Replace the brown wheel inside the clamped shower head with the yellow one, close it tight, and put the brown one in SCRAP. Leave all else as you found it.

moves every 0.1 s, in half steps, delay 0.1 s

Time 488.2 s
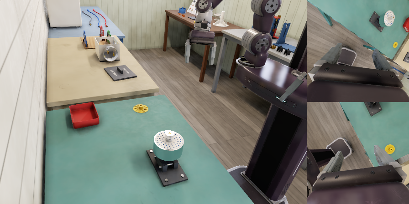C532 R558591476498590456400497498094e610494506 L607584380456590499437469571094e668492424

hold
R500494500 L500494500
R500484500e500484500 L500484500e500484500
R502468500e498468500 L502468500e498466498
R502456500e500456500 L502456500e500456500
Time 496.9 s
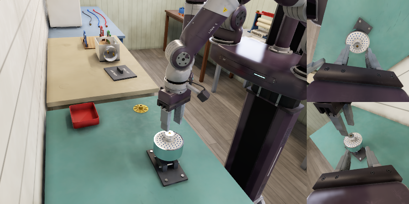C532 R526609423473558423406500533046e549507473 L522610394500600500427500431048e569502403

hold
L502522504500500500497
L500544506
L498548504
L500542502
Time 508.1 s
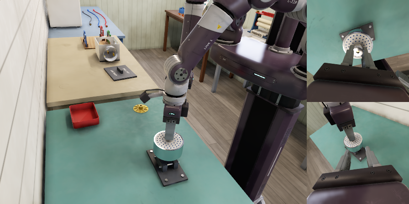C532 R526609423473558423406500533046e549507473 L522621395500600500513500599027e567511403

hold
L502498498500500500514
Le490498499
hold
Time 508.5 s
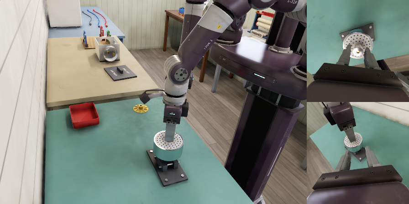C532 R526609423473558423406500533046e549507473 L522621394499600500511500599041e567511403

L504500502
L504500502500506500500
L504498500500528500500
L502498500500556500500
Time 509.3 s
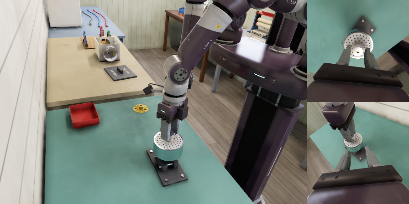C532 R526609423473558423406500533046e549507473 L522621394500600500572500569041e566510403

L502498500502610500500
L502498500502610500500
L502500500500610500500
L502498500500610500500
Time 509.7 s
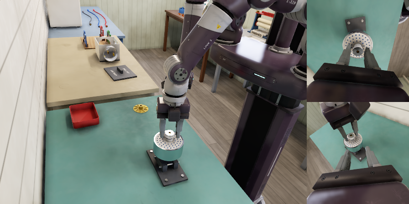C532 R526609423473558423406500533046e549507473 L522621394500600500600500493041e566511403

L502498500502610500500
L502498500502610500500
L502498500500608500500
L502498500500610500500
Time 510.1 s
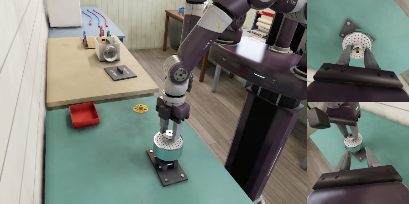C532 R526609423473558423406500533046e549507473 L522621394500600500562500421041e566511403

L502498500500610500500
L502498500502610500500
L502498500502610500500
L504498500500610500500
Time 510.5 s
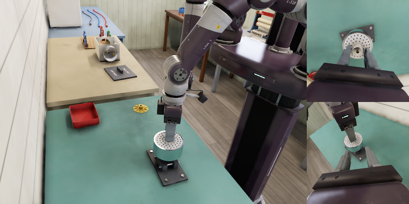C532 R526609423473558423406500533046e549507473 L522621394500600500484500401041e566511403

L504498500500610502500
L502498500500610502500
L502498500500610500500
L502498500500610500500
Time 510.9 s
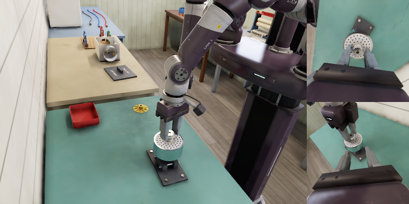C532 R526609423473558423406500533046e549507473 L522621394500600500416500446041e567511403

L502500500502610500500
L502500500500608500500
L502498500500610500500
L502496502500606500500
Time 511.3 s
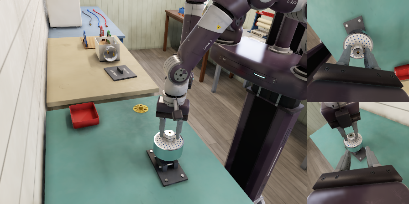C532 R526609423473558423406500533046e549507473 L522622394500600500403500526041e566511403

L502498500502590500500
L502498500502570500500
L502498500500540502500
Le492496497
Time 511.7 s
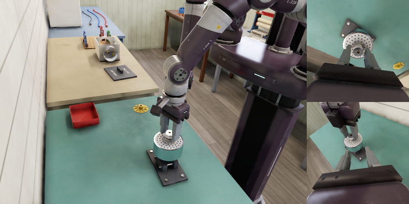C532 R526609423473558423406500533046e549507473 L522621394500600500436500577041e566511403

hold
L502498500500500500460
hold
hold
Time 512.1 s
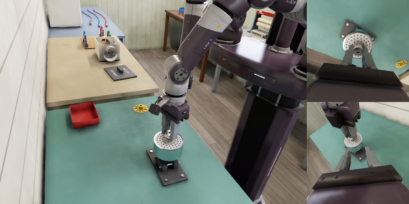C532 R526609423473558423406500533046e549507473 L522621395500600500439500579027e566510403

L504500500500498500500
L504500500500494500500
L504500500500472500500
L504500500500444500500
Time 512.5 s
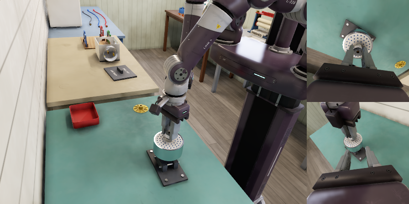C532 R526609423473558423406500533046e549507473 L522621395500600500435500576027e566510403

L504500498500418500500
L504498498500400500500
L502498498500392500500
L502498500500390500500
